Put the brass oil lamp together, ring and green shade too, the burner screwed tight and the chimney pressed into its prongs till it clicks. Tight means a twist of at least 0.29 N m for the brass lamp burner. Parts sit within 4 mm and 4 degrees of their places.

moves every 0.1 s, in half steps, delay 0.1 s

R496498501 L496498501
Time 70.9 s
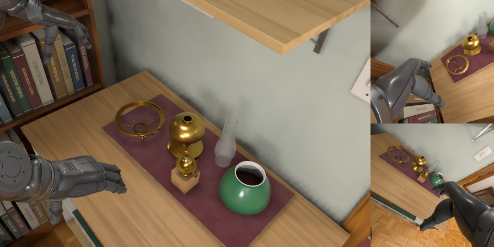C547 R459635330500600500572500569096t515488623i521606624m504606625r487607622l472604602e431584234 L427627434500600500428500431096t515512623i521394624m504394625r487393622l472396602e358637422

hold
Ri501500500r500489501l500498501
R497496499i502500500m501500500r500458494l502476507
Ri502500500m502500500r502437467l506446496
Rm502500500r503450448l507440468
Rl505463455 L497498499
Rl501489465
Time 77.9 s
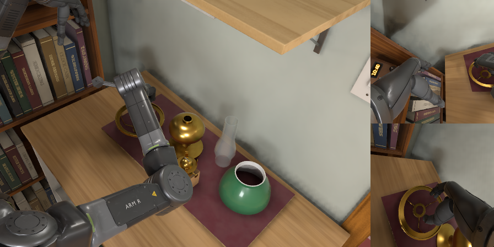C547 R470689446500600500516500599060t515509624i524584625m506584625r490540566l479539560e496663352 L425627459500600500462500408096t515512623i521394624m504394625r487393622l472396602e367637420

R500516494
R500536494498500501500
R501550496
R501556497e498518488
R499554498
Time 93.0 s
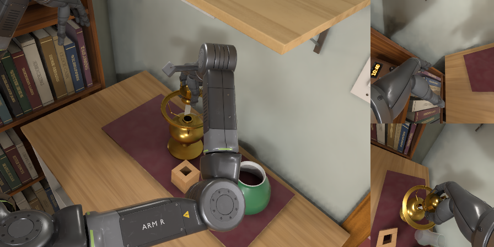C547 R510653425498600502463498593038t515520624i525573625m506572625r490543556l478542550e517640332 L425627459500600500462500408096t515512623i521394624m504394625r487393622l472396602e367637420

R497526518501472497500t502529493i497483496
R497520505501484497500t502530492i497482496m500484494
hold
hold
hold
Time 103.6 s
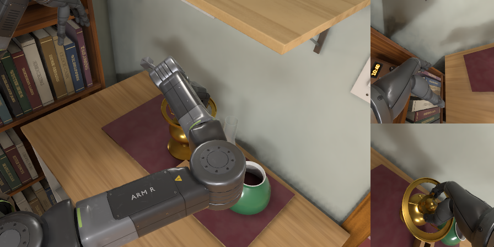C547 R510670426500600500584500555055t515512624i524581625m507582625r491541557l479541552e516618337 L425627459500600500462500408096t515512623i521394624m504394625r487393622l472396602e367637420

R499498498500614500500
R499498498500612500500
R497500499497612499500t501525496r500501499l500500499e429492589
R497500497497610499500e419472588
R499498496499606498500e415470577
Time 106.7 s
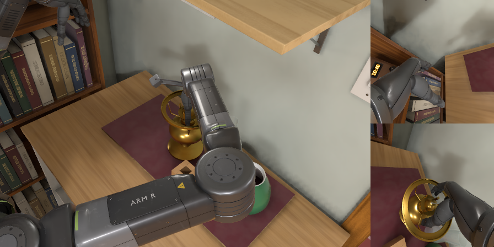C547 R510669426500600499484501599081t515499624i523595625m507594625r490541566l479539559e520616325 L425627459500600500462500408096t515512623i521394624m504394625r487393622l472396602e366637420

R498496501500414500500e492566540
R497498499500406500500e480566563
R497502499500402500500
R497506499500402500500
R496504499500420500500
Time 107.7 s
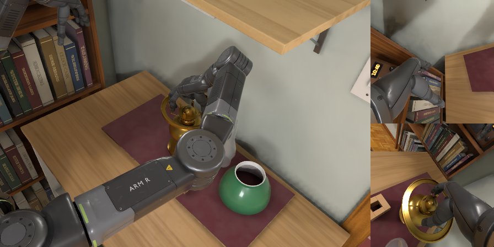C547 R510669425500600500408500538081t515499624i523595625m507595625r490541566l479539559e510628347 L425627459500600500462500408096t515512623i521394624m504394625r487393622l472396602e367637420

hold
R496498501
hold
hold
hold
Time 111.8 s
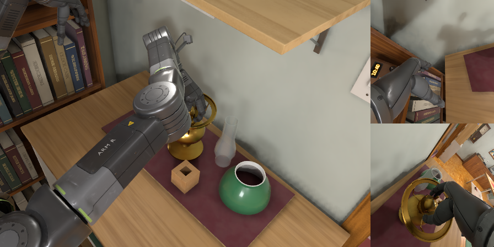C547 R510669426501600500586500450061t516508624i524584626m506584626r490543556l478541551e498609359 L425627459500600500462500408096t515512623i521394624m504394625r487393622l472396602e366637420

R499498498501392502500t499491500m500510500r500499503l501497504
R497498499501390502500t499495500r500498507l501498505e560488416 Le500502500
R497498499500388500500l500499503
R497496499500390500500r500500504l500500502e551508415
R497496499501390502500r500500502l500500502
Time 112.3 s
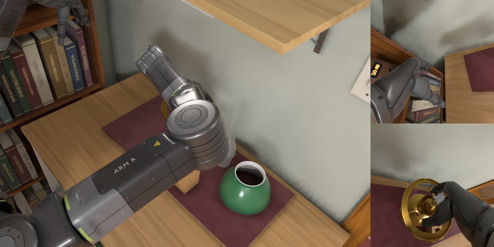C547 R510669425500600499589500546080t515499624i524594626m506595626r490540564l478539556e513607337 L425627459500600500462500408096t515512623i521394624m504394625r487393622l472396602e367637420

R497496499501394502500r500500502e534520429
R499498498501402502500l501500502
R500496500503412501500
R500498500503420501500
R500498500501422502500l500500501
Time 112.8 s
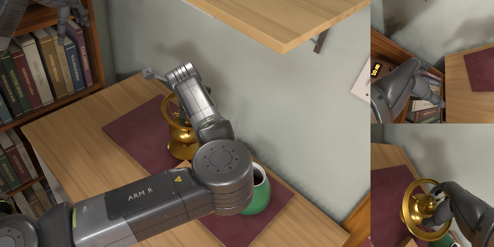C547 R510669425501600499520500598080t515499624i524594626m506595626r490541566l479539559e520613324 L425627459500600500462500408096t515512623i521394624m504394625r487393622l472396602e366637420

R500496500501422502500
R498496501500420500500e499548523
R498498501500412500500e492568540
R497500499500408500500e481568560
R497502499500404500500
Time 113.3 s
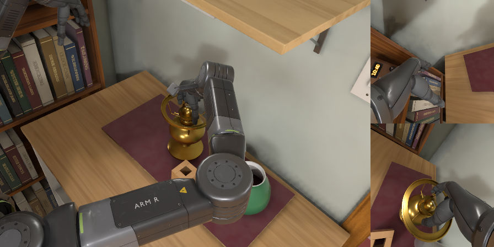C547 R510668426500600499448501585080t515499624i524594626m506595626r490541566l479539560e519626332 L425627459500600500462500408096t515512623i521394624m504394625r487393622l472396602e366637420

R497504499500402500500
R496502499500420500500
R495500497500458500500
hold
hold
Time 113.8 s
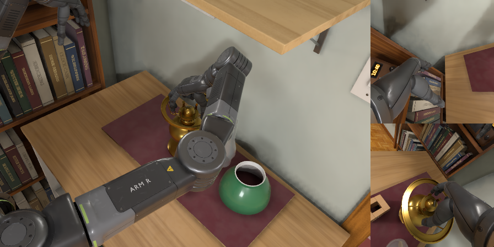C547 R510670426499600500408499538080t515499624i524594626m506595626r490541566l479539560e510628347 L425627460500600500462500408096t515512623i521394624m504394625r487393622l472396602e367637420

hold
hold
R496500501499502498500t500502500i500499500m500499500
R497500503499504498500t500507500i500494500m500493500
Rt500511500i500490500m500489500
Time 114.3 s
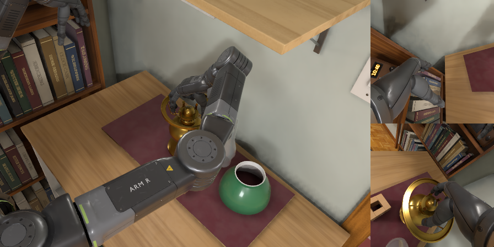C547 R510670426500600500408500539078t515501625i524593626m506594626r490541566l479539560e510628347 L425627459500600500462500408096t515512623i521394624m504394625r487393622l472396602e367637420

R499498498500508500500t500511500i500502500m500489500
R499498498500542500500t500511500m500488500
R499500498500580500500t501500500i500499500m500498500
R497498497502594499500t501508500i500491500m500498499r500500498l500501498e545494409
R494496495502596499500t502517499i499487500m500494498r500500497l501500497
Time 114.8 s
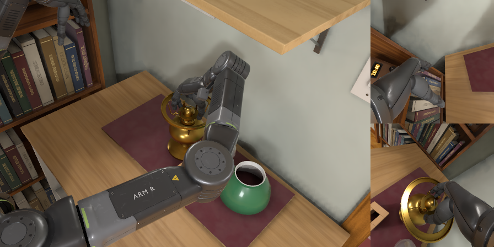C547 R511671426500600499429501571061t514510625i524591626m506582626r490541566l479539560e518629334 L425627459500600500462500408096t515512623i521394624m504394625r487393622l472396602e367637420

R493494498502594499500t502521497i499489499m500490497l501500497
R494494500503590501500m500489497r500500497l501501497
R494494502503586501500t503522496i500489499m500485497r500500497l501500498
R494494502502586499500t503523496i500489499m500484497r500500497l500500498
R494492502501588497500m500485497r500500497l500500498
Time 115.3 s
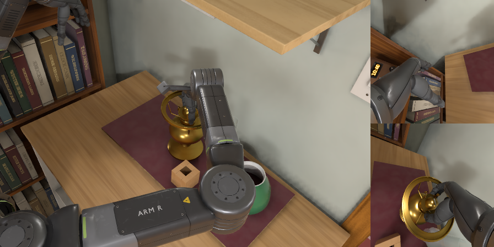C547 R511671425500600499511501599053t514514625i524583625m506581625r490541561l479539555e521624324 L425627459500600500462500408096t515512623i521394624m504394625r487393622l472396602e366637420

R494492502501590497500l500500498
R494494502502598499500r500501497l500501498
R495494504502608499500
R497494503501614497500e462486585
R497494503501614496500t504524495r499501499l500501499
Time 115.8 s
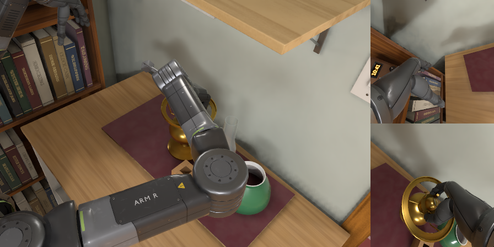C547 R510671425499600499580502560053t513513624i524582625m506580625r490541557l479540552e516621337 L425627459500600500462500408096t515512623i521394624m504394625r487393622l472396602e366637420

R497492503501614496500
R499494503499614498500e436500596
R498494501499614498500t505525495m499487497r500501499l500501499e427480590
R499494498499612498500e420466586
R499494496499604496500e415468577
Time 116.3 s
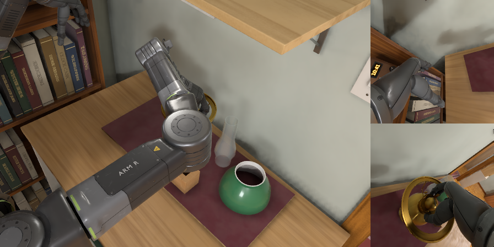C547 R510671426499600500593501463053t514513624i524581625m506580625r490542556l478542551e499618360 L425627459500600500462500408096t515512623i521394624m504394625r487393622l472396602e367637420

R501494496499596496500e413486571
R501492497499566498500
hold
hold
hold
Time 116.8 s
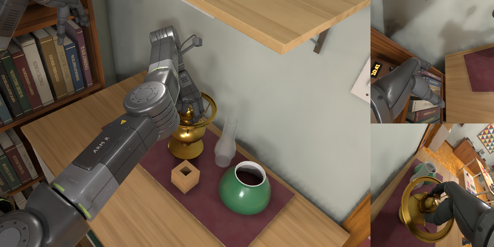C547 R510671426500600500559500419052t515513624i524581625m505579625r490543556l478542551e487617369 L425627459500600500462500408096t515512623i521394624m504394625r487393622l472396602e367637420

hold
Rt502523497i499492500m501490498
R499490496499496498500t501510499i499497500m500495499
R501488496499494498500t500499500i500500499m499500500
R501488496500486500500i500501500m500501500
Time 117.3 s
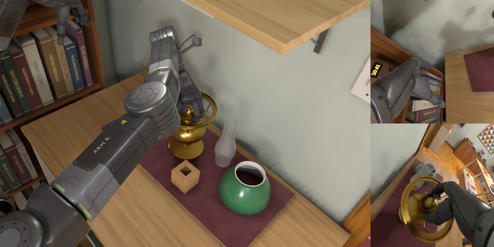C547 R510671426500600500561500420055t516511624i524583625m505580626r490543556l478542551e488616368 L425627459500600500462500408096t515512623i521394624m504394625r487393622l472396602e367637420

R499486496500456500500t500499500i500501500m500502500e529472472
R497486497500424500500t500500499i500502501m500502500e548460454
R499490496500402500500t500498500i500503500m500503500e558456438
R497494499501392502500t499492500i500509500m501509500r500500503l500498503
R497494499500388500500t499491501m501510500r500499504l500499503
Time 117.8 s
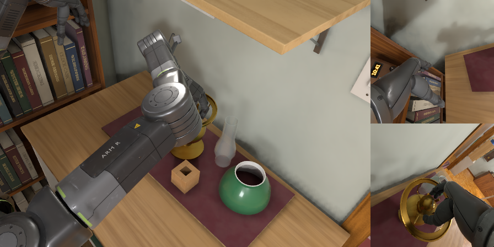C547 R510669426500600500597500477065t516507624i524588625m505586626r490543557l478542551e501607355 L425627459500600500462500408096t515512623i521394624m504394625r487393622l472396602e367637420

R497494499500388500500t499494500i500505500r500498507l501498506
R497494499500388500500i500501500r500499504l501499503e556496411
R497494499501386502500r500501503l500500502
R497494497501388502500r500500502l500500502
R497494499501396502500r500500502e534522429
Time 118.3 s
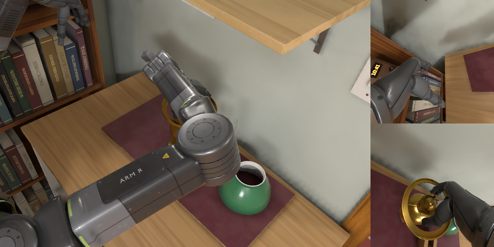C547 R510668426500600499562500578077t515501624i524593625m506593626r490541564l478540557e516608332 L425627459500600500462500408096t515512623i521394624m504394625r487393622l472396602e367637420

R497494499500404500500
R500494500500412500500r500499501l500500501
R500494500501418502500r500499501
R500496500501422502500r500499501
R500494500501422502500l501500501
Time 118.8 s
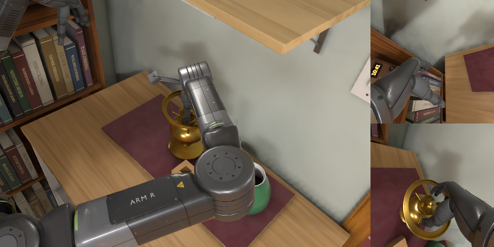C547 R510667426501600499489501599077t515501624i524593625m506593626r490540565l478540559e520614324 L425627459500600500462500408096t515512623i521394624m504394625r487393622l472396602e367637420

R498494501501420502500r500500501e498550521
R497496499500414500500l501499501e491564545
R497502499500406500500e478566570
R497504499501414502500
R495504497501450502500
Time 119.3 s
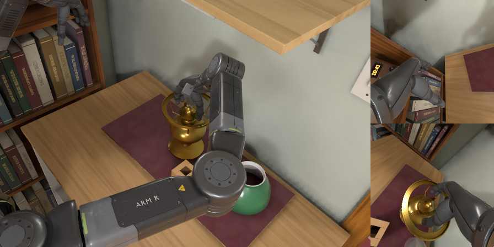C547 R510667426500600500427500569077t515501624i524593625m506593626r490540566l479539560e516628336 L425627459500600500462500408096t515512623i521394624m504394625r487393622l472396602e366637420

R496496499500484500500
R497496497499498498500
hold
hold
hold
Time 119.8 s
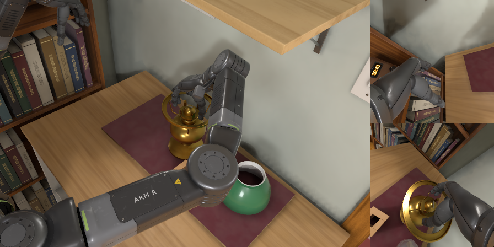C547 R510667426500600500423500563077t515501624i524593625m506593626r490540566l479539560e516628338 L425627459500600500462500408096t515512623i521394624m504394625r487393622l472396602e367637420

R501508504500502500500t500503500i500499500m500499500
R504516505500504500500t500509500i500493500m500493500
R503512501t500513500i500488500m500488499
R500502500499508498500t500513500i500488500m500488500
R497498499499540498500t500511500i500488500m500488500
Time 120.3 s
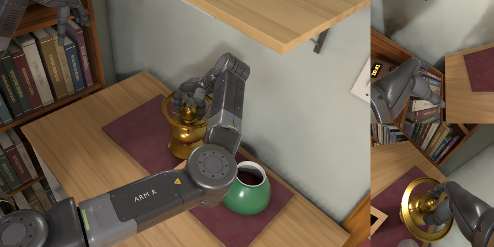C547 R511670427500600499427501569057t515511624i524583626m506582626r490540566l479539560e515629338 L425627459500600500462500408096t515512623i521394624m504394625r487393622l472396602e367637420

R497498499499576498500t500504500i499499500m500499500
R499498496502592499500t501514499i499496500m500497499r500500497l500500498
R499498496502590499500t503523497i499492499m500492497l500500497e518478450
R497500499502584499500t503523497i499489499m500490498r500500497l501500497
R496498501502562499500t502524496i498486498m500487497r500500497l501501497
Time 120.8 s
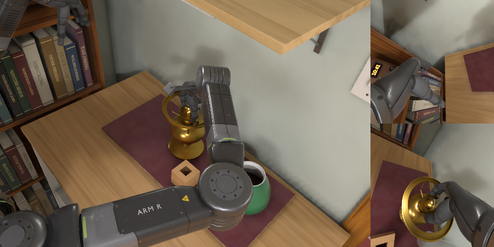C547 R511670426501600499489501599055t515513624i524583626m506582625r490540563l479539557e521625325 L425627459500600500462500408096t515512623i521394624m504394625r487393622l472396602e367637420

R496498501503532501500r500500497
Rt502524496r500500497l500500498
Ri499488499r500500497l500500498
Rt503523496i499489499m500489498
R498498501500498500500t501511499i499495500m500495499r500500499
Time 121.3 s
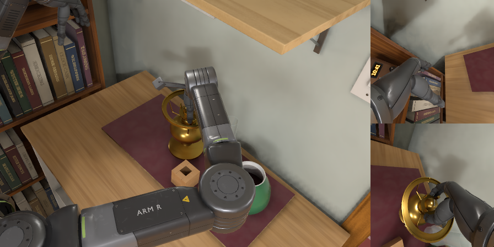C547 R511670426500600500503500600055t515512624i524582625m506581625r490540559l479540553e521624324 L425627459500600500462500408096t515512623i521394624m504394625r487393622l472396602e367637420

R498496501500496500500t499500500i499500500m500501500r500500502l500500501
R497496499500494500500t500499500i500501500
R497496499500492500500t500499500i500502500m500502500r500500501
R497490499502476499500t500499500i500502500m500502500
R496482499502450499500t500498500i500503500m500504500
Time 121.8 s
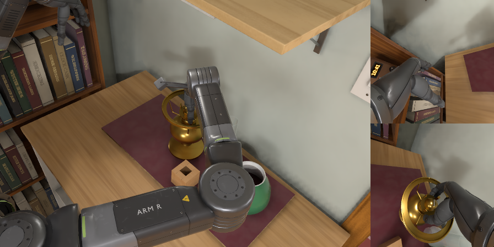C547 R511670427500600500493500600060t515509624i524584625m506584625r491540561l479540554e521625325 L425627459500600500462500408096t515512623i521394624m504394625r487393622l472396602e367637420

R497480499500434500500t500492500i500508500m500509500r500500502l500500502
R497486499500430500500t500492500r500501504
R497492499500446500500e488504535
R496496499500474500500t500498500r500500502l500500502
Rr499500502
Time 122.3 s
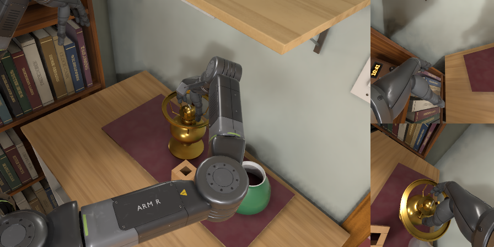C547 R511667427500600500448500585076t515501624i524592625m506592625r491540564l478540557e519627331 L425627459500600500462500408096t515512623i521394624m504394625r487393622l472396602e366637420

Rl500500502
R499498498
hold
Rl501500501
R499498498
R501498497
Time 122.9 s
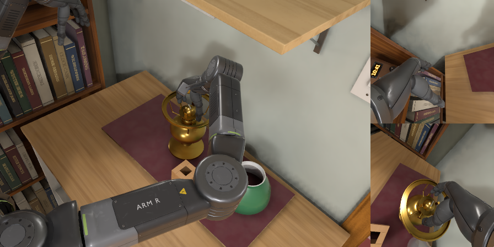C547 R511667427500600500448500585076t515501624i524592625m506592625r490540566l479540559e519627331 L425627459500600500462500408096t515512623i521394624m504394625r487393622l472396602e366637420

hold
hold
R496496499499502498500m500499500
R494496500499516498500t500506500i500494500m500494500
R493494498502530499500t500512500i500489500m500488500
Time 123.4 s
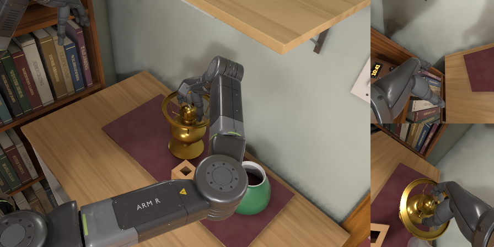C547 R511667427500600499452501588073t515502624i524591625m506591625r490540566l479540559e519626330 L425627459500600500462500408096t515512623i521394624m504394625r487393622l472396602e366637420

R495496497502524499500t500512500i500488500m500488500
Rt500511500i500488500m500488500
Rt500510500i500488500m500488500
Rt500509500i500488500m500488500
Rt500509500i500494500m500495500
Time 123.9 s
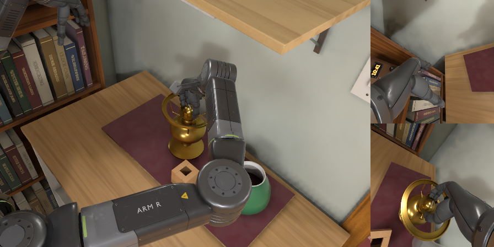C547 R511667427500600500461500592036t515520625i524571626m506570625r490540566l479540559e520626328 L425627459500600500462500408096t515512623i521394624m504394625r487393622l472396602e366637420

R497496497500506500500t500499500i500499500m501500500
R497498497500534500500t501509498i499494498m500495498r500500499l500500499
R497498499500566500500t503526492i498486496m499487495r500500497l500500498
R497498499500582500500t504535487i498482494m499482493l500500497e503472484
R499500498500586500500t503526491i498486496m499486495r500500497e499480498
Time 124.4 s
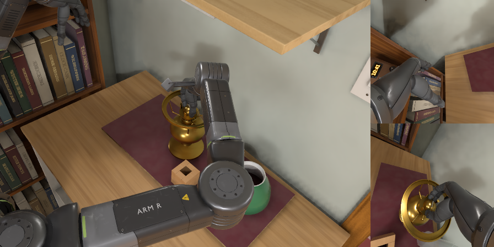C547 R511667426500600500499500600028t515525624i524568625m506568625r490540564l479540557e521623325 L425627459500600500462500408096t515512623i521394624m504394625r487393622l472396602e366637420

R499500498500588500500t503529489i498484495m499485494r500500497l501501498e495496516
R497500499500594500500t502526491i498485496m499486494l501501498
R497500499500602500500t502528489i498484495m500485493r500500497l501501498
R499500498499606498500t503534486i497479493m500479492l500500498
R499502498497606499500t503534487i497479494r500501497l500500498e462488581
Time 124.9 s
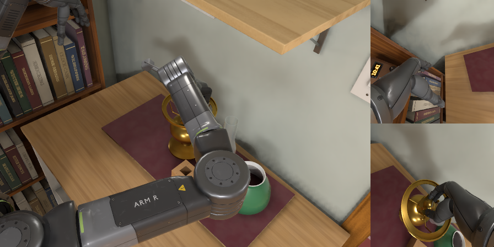C547 R511667426500600500570500572027t515526624i524567625m506568624r490540560l479541554e517621334 L425627459500600500462500408096t515512623i521394624m504394625r487393622l472396602e367637420

R499506498498604501500t503532488i498481494m499481493l500500498e455482583
R497510499500598500500t503530490i498484495m499484494r500501498l500501498
R497516499497594499500t503523494i498488497m499487496r500501498
R498520501498590501500t504516496i498492498m499490497l500501499e444514576
R501522504496586501500t505512498i499495499m499492498r500501499e435496575
